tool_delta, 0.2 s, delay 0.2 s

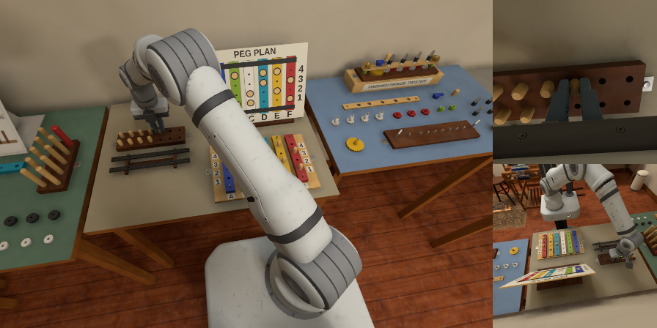R -315 649 585, -1 100 0, 99 1 16, 13. Base. Camera 675, 0 83 55, 100 0 0

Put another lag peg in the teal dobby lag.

R491521452500500500487 B500500500
